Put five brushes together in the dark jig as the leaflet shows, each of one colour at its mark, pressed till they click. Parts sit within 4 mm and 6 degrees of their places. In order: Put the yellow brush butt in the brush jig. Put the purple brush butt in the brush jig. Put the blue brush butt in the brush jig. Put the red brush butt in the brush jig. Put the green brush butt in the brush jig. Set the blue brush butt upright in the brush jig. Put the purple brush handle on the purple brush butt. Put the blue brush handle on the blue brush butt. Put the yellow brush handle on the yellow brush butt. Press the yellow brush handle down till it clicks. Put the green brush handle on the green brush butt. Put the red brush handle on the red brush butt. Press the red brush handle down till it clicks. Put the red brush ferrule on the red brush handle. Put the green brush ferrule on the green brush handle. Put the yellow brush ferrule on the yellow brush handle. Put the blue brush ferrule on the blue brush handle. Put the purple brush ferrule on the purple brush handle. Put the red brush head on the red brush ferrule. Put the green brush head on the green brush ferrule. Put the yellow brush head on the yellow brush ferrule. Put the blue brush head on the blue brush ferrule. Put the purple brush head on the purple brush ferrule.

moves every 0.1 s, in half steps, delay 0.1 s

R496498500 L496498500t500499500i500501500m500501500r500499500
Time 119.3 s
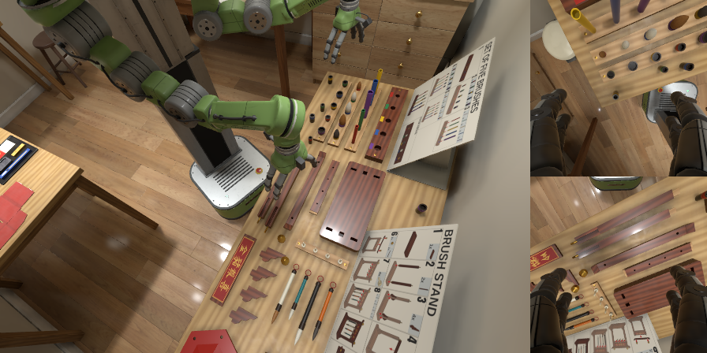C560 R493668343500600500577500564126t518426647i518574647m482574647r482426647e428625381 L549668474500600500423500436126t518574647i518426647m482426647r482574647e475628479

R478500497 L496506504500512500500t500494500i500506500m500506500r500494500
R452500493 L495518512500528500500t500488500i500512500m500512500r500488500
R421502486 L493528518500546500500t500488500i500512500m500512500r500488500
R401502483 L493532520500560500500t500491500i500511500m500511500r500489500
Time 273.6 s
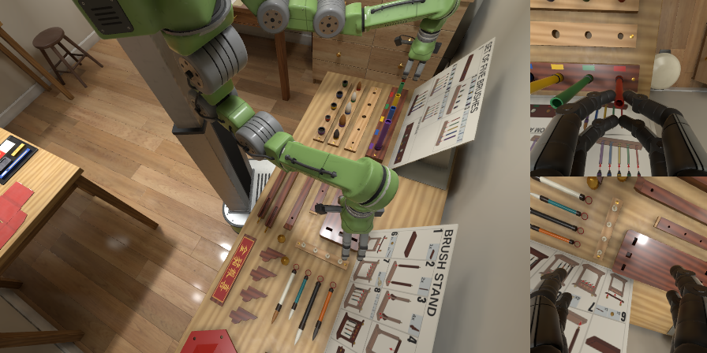C560 R528673304500600500508500600126t518426647i518574647m482574647r482426647e475634355 L607687448499600500546500589007t519512647i518489647m482493645r482507645e531628460

Lt500483491i501524487m500519489r500481489
L496502502t500482492i501525487m500519490r500481490
Li501524487
L498502502t500483492i501524487
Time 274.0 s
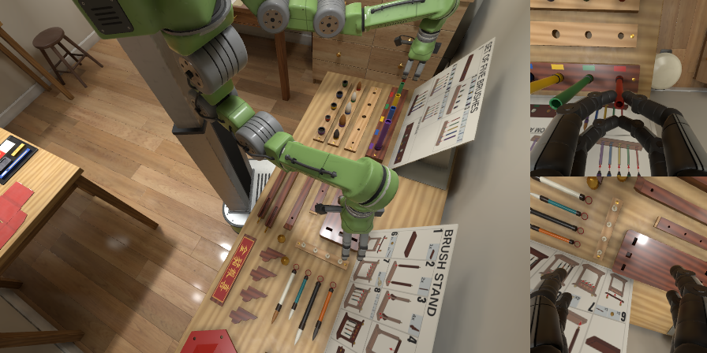C560 R528673304500600500508500600126t518426647i518574647m482574647r482426647e475634355 L607687448499600499546501589004t518510646i518490646m482495644r482505644e531628460

L498506502i501524487
L496510502
L494514500t500480490i501528484m500522487r500478487
L494516500t500478488i500531481m500527483r500473483
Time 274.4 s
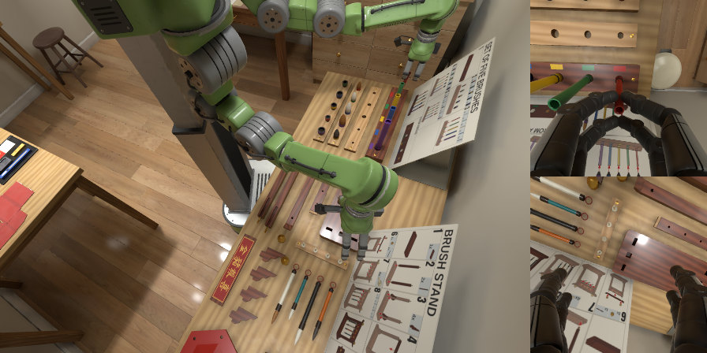C560 R528673304500600500508500600126t518426647i518574647m482574647r482426647e475634355 L607688448499600500546501589002t518509646i518492645m482495644r482505644e531628460

L498506502t500485492i500521488m500522487r500478487
L498500502t500503502i500495503m500496503r500503502
L498492502t500499502i500499503m500500503r500500502
L498484500r500499502
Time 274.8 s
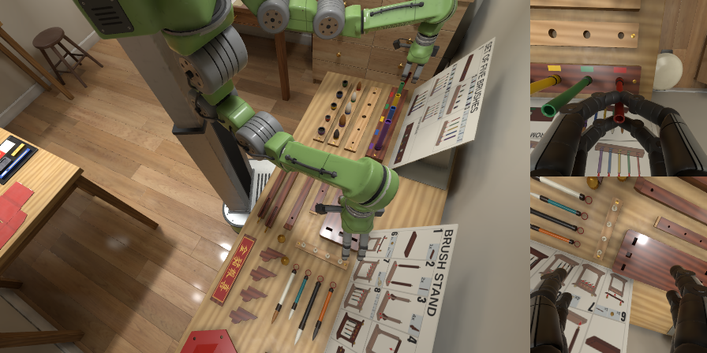C560 R528673304500600500508500600126t518426647i518574647m482574647r482426647e475634355 L607690448499600499546501589000t518507646i518495645m482494645r482506645e531629461

L498486500t500498499i500502499m500503499r500497499
Lt500483491i500524487m500525486r500476487
L498498502t500471481i500539471m500540470r500460471
Lt500466476i500544463m500545461r500455462
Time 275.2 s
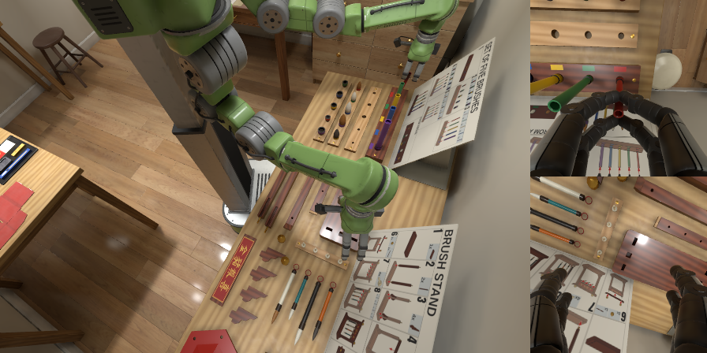C560 R528673304500600500508500600126t518426647i518574647m482574647r482426647e475634355 L607688448499600499546501589000t518506646i518495645m482495646r482505646e531629460

Lm500544462
Lt500475482i500535473m500536472r500464472
Lt500496495i500510493m500511492r500490492
Lt500516500i500485501m500486500r500515500
Lt500519501i500480502m500480501r500520501
Li500480503
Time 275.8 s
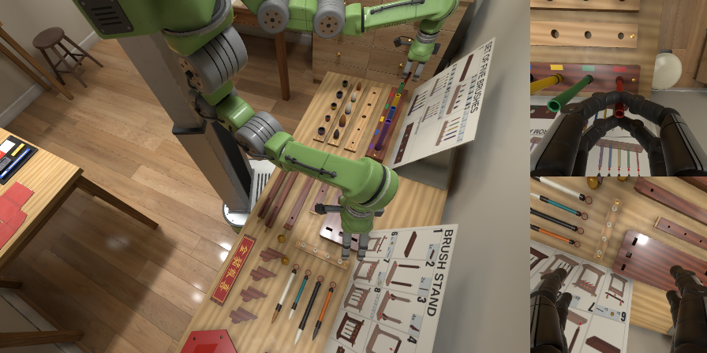C560 R528673304500600500508500600126t518426647i518574647m482574647r482426647e475634355 L607688448499600499546501589000t518508645i518495644m482494645r482506644e531628460

hold
hold
hold
hold
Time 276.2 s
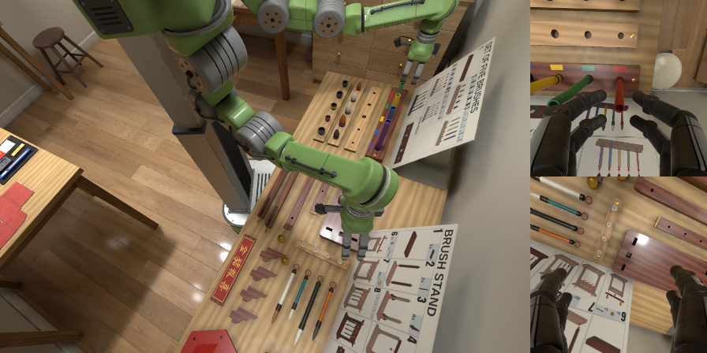C560 R528673304500600500508500600126t518426647i518574647m482574647r482426647e475634355 L607688448499600499546501589032t518524646i518476647m482476647r482524646e531628460

hold
hold
L498498500500500498500
L498498500502500498500
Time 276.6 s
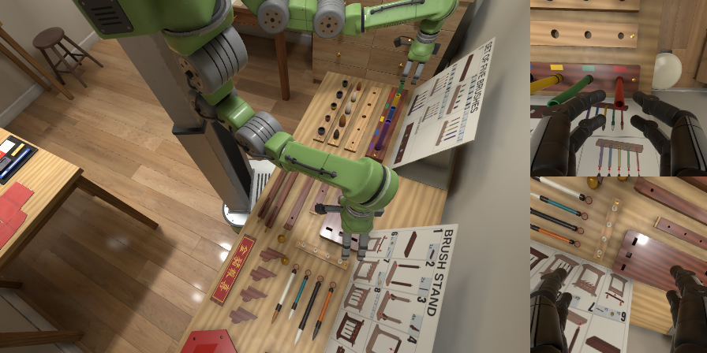C560 R528673304500600500508500600126t518426647i518574647m482574647r482426647e475634355 L607688448499600499546501589033t518525646i518476647m482475647r482524646e531628460

hold
L498496502
L500494502
L500492500
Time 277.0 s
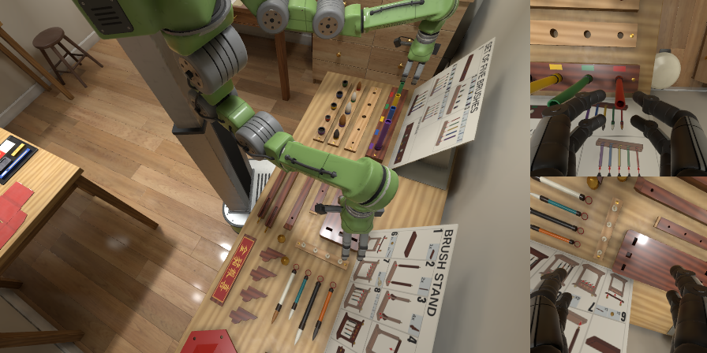C560 R528673304500600500508500600126t518426647i518574647m482574647r482426647e475634355 L607688448500600500546500589033t518525646i518476647m482475647r482524646e531629460

L500494500
L500494500
hold
hold
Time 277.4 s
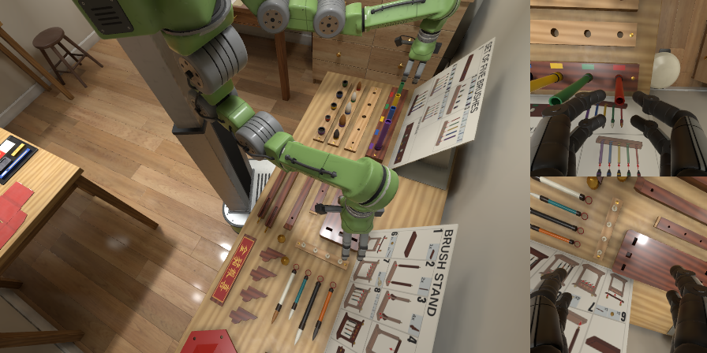C560 R528673304500600500508500600126t518426647i518574647m482574647r482426647e475634355 L607687448500600500546500589033t518525646i518476647m482475647r482524646e531628460

hold
L498500502t500496500i500505500m500504500r500496500
L498502502t500491500i500510500m500510500r500491500
Lt500489500i500512500m500512500r500489500
Lt500494500i500505500m500505500r500495500
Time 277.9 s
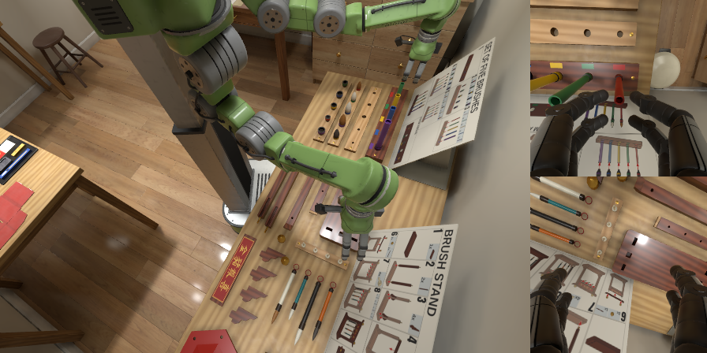C560 R528673304500600500508500600126t518426647i518574647m482574647r482426647e475634355 L608687448500600500546500589022t518519646i518481647m482481647r482520646e531628460

Lt500491497i500514495m500514495r500486496
Lt500499500i500503500m500502500r500499500
Lt500498499i500505498m500505498r500496498
Lt500485493i500522489m500519491r500482491
